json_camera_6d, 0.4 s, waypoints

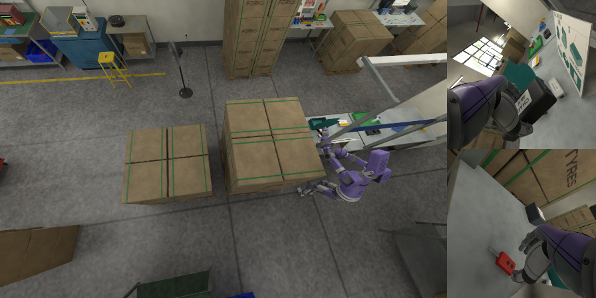R 1446 -41 2273, 10 -2 99, -82 -57 7, 45, tips 15 17 124, 21 77 125, 4 77 126, -12 78 122. L 1376 -246 2097, -7 -4 100, -84 54 -4, 53, tips 15 -12 124, 21 -80 125, 4 -81 125, -13 -82 122. Base. Camera 2059, 6 -36 -93
{"right": {"position": [1.446, -0.041, 2.273], "rotation": [-0.563, 0.824, 0.072, -0.821, -0.567, 0.071], "gripper": 0.045, "thumb": [0.015, 0.017, 0.124], "index": [0.021, 0.077, 0.125], "middle": [0.004, 0.077, 0.126], "ring": [-0.012, 0.078, 0.122]}, "left": {"position": [1.376, -0.246, 2.097], "rotation": [0.532, 0.844, 0.071, -0.844, 0.535, -0.043], "gripper": 0.053, "thumb": [0.015, -0.012, 0.124], "index": [0.021, -0.080, 0.125], "middle": [0.004, -0.081, 0.125], "ring": [-0.013, -0.082, 0.122]}, "base": [0.000, 0.000, 0.000]}

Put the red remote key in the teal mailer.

{"right": {"position": [1.443, -0.031, 2.295], "rotation": [-0.556, 0.828, 0.071, -0.825, -0.560, 0.068], "gripper": 0.041, "thumb": [0.015, 0.020, 0.124], "index": [0.021, 0.075, 0.126], "middle": [0.004, 0.075, 0.126], "ring": [-0.012, 0.076, 0.122]}, "left": {"position": [1.377, -0.246, 2.096], "rotation": [0.532, 0.844, 0.071, -0.844, 0.535, -0.043], "gripper": 0.038, "thumb": [0.016, -0.044, 0.117], "index": [0.021, -0.063, 0.122], "middle": [0.004, -0.071, 0.123], "ring": [-0.012, -0.078, 0.121]}, "base": [0.000, 0.000, 0.000]}
